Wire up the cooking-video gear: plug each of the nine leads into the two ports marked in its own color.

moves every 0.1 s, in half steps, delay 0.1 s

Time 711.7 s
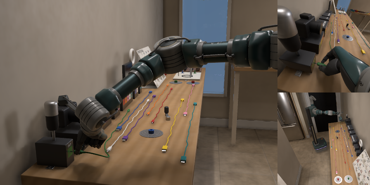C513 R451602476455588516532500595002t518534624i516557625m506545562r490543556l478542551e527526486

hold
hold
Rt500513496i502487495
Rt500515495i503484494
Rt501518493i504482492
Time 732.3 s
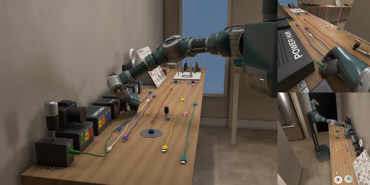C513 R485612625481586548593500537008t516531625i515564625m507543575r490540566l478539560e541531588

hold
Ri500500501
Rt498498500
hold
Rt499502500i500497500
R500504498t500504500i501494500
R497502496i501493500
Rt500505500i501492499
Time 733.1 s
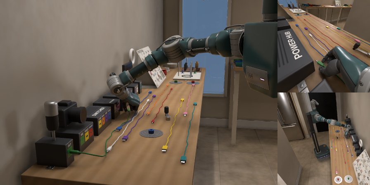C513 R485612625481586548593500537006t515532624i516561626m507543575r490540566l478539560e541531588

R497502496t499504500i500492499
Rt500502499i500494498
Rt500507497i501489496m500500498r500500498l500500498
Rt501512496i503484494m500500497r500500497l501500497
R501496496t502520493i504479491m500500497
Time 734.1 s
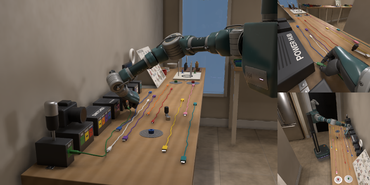C513 R485608625481586548593500538000t514534624i517556626m507544569r490540561l479540555e542528589

R504494497i501488496m500500497r500500497l500500498
Rm500500497r500501497l500501498
hold
Rm500501497l500501498
R507494495
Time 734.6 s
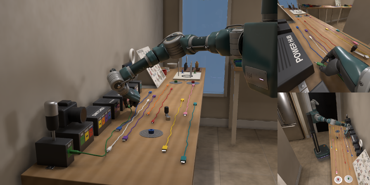C513 R486607625481586548593500538001t515534624i516556626m507544565r490541557l479541552e543527590

R512486489r499501499l500501499
R522470479
R532454465
R538444446502496502500r500502499
R534446426504492501500t503514495i503486494
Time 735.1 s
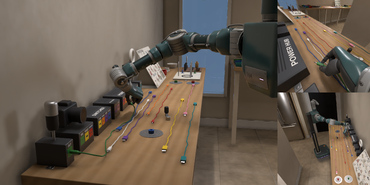C513 R490600620480586548593500538002t515534624i516556626m507545563r490542556l478542551e547524594

R522456408507486503500t503517494i503483493
R507474391507480503500t503519493i503481492
R493488381509474504500t504521492i504478490
R486496376511470506500t504520492i504480491e453498469
R483500375512468508500t503517494i503482493e447498460
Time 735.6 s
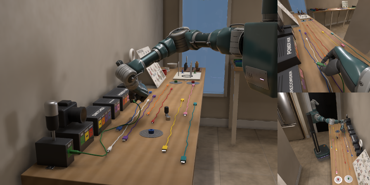C513 R493592595469582549585500553001t515535624i516556626m507545563r490543556l478542551e549521595

R483500375510468508500t504518493i504481492e444500454
R483502375507470507500t504521492i504478490
R484500377507470507500t503518494i502480492
R483500375505470505500t505510497i495486494e438496433
R482498377500470502500t507509498i497487495
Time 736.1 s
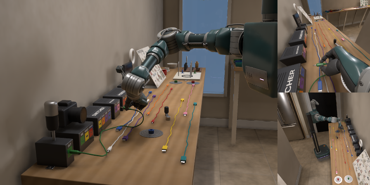C513 R487592564452575545568500574000t512536623i521555626m507545563r490543556l478542551e535521583

R480498378497472496500t509511497i498486494
R480500378494474491500t507511497i500489496
R478498378494474491500t504513496
R478496378494474489500
R478498380494474489500t501513496
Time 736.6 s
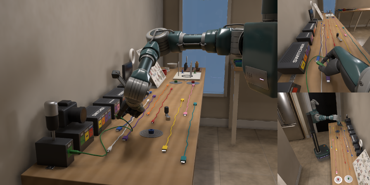C513 R481592533446579530548500588002t518534624i516556626m507545563r490543556l478542551e522521564

R478498380494474489500
R470504390496476491500
R457514405496476493500
R445528427497478495500
R439534451498480498500t501514496i502488496
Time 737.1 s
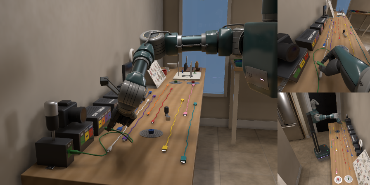C513 R473595505449584516529500596002t517534624i516556626m507545563r490543556l478542551e514523544

R444534473500484500500t501516494i503485494e490472439
R456526486500488500500t501518494i503482493e493474454
R472512493t502520492i504479491
Rt502522491i504477489
R498500500t501516494i503483493
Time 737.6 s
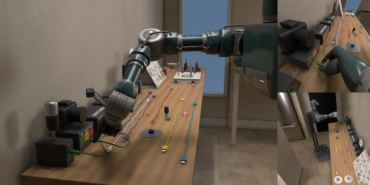C513 R462602499449585510519500598001t517535624i516556626m507545563r490543556l478542551e513521532

Rt501511497i502488496
R502498498500498500500
hold
R502498500
hold
R498502500
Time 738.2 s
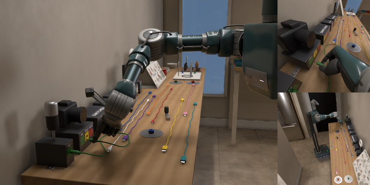C513 R461602499448585509518500598002t516534624i516556626m507545563r490543556l478542551e513521532

R492504502
R490504500
R490500500
R492498500500500502500
R492498502
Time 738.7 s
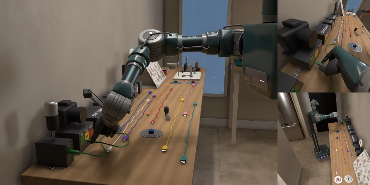C513 R459602500449585510518500598002t516534624i516556626m507545563r490543556l478542551e513522532

R492498502
R492498502
R496496501
R498498500t501513496i502487495
Rt502515495i503484494
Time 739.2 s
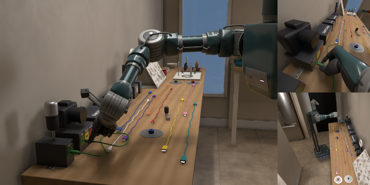C513 R457602500448585510518500598001t515534624i516556626m507545563r490543556l478542551e513522531

Rt502518493i503482492
Rt503520492i504479491
R498498498500502500500t504524490i505476489
R493498495500504500500t504524490i505475488
R491498496500506500500
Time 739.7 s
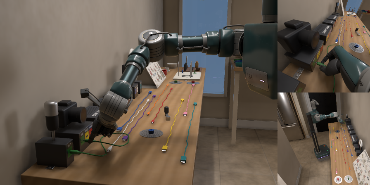C513 R457602501448585510519500598000t515535624i516556626m507545563r490543556l478542551e513523531

R491498504500506502500
R491500508
R495500503
hold
R495498497
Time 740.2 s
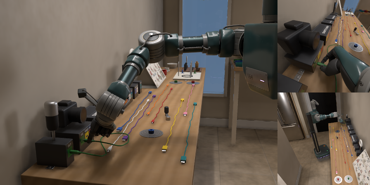C513 R456602501449585512522500598000t513536623i516556626m507545563r490543556l478542551e513523530

hold
hold
hold
R493498497
R491498494t507523490
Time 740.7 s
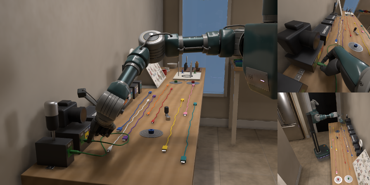C513 R456602501449585512522500598000t513536623i516557626m507545563r490543556l478542551e513523530

R492498500
R491498506
hold
R490500502
R489500498
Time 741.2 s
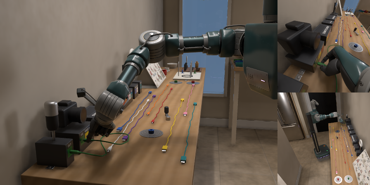C513 R455602501449585512522500598000t514536623i516557626m507545563r490543556l478542551e513523530

hold
hold
hold
R488500502500504502500t508532485i508464480
R486500503500510502500t509534482i509462477
R484500499500510502500t509535482i509461477
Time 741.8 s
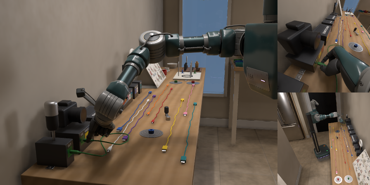C513 R455602501449585512523500597000t514537623i516557626m507545563r490543556l478542551e513524529

R485500495500508502500t509535481
Ri509461476
R488498500498502502500
Rt510533482
hold
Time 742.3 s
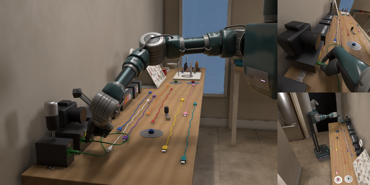C513 R454602500450585515529500596000t513538623i516558626m507545563r490543556l478542551e513525526

hold
R490498502t505518493i504478491
R492498502t499500500i500499500
R496498501t500499500i500501500
R500500500t501498500i500501500
R506500499t502498500i500501499
R510496498t501498500i500502500
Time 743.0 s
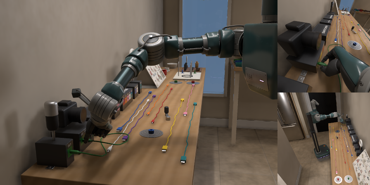C513 R453602501450585515529500596002t512535623i516560627m507545563r490543556l478542551e512525527

R510492498t501492501i499508499m500499504r500498504l500499503
R512490498t501492501i499507499r500499504
R518484498500498500500t502494501i500504499m500499508r500498507l501498506
R528478498500494500500t501498501r500500504l500499503
R549474500500484500500i500499500r500500504l500500503
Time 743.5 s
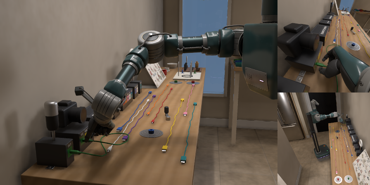C513 R456600501449585514528500596013t514527624i515567625m507543569r490541561l478540555e512523528

R569474507502474500500m500500502r500500502l500500502
R584480512502464500500m499500502r500500502
R586486513500460500500
R571492510500466498500m500500502r500499501l501500501
R548496507500478498500r500499501
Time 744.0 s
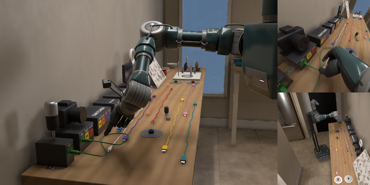C513 R473595503447585501501500600013t514527625i515567625m506543573r490541564l478540558e514515542

R525500501
R510500498500496500500r500500501l500499501
Rr500500501
hold
hold
Rt501500500 B499497497
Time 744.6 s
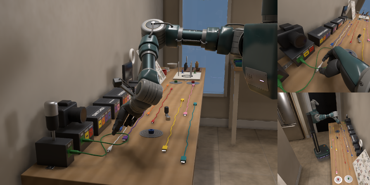C513 R478595503448585496494500600013t514527625i515566625m507543574r490540566l478539560e516513547

B497489487
B494477473
B491464459
B488455450
R501500506500500500500 B487451446
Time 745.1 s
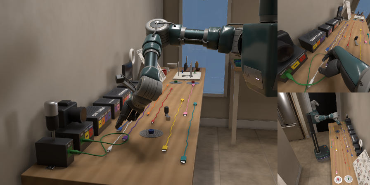C513 R481595524448585501502500600013t515527625i515566625m507543574r490540566l478539560e521513561

B487452447
B488457452
B490465461
B493477473
R501498494 B497490487
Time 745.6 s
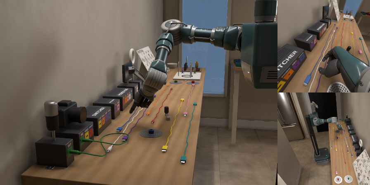C513 R493595569449585510519500598013t515527625i515566625m507543574r490540566l478539560e539513599

hold
hold
hold
hold
hold
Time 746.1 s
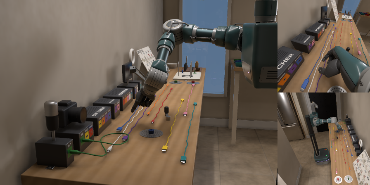C513 R494595571449585511520500598013t515527625i515566625m507543574r490540566l478539560e542513603

hold
hold
hold
hold
hold
